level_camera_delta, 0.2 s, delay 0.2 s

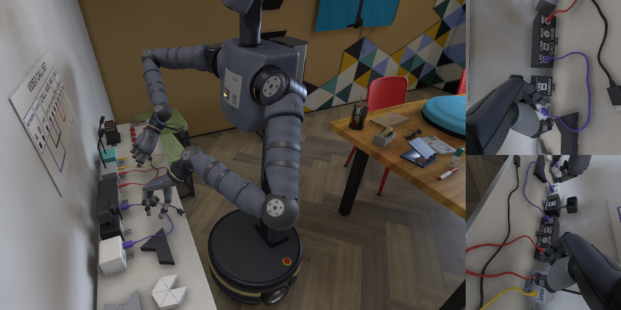R -389 623 865, -57 82 -2, 2 0 -100, 14, tips 15 26 125, 15 67 126, 6 44 74, -10 41 66, -21 39 59. L -262 626 586, -17 81 -56, 96 0 -28, 15, tips 15 -26 124, 15 -68 126, 6 -44 74, -10 -40 66, -22 -39 60. Base. Camera 710, -1 57 82, 100 2 0

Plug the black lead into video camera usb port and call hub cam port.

R494496537500508500501t500500500i500500500m500500500r500500500l499500500 L521501536498442499501t500500500i500500500m500500500r500500499l500500500 B500500500
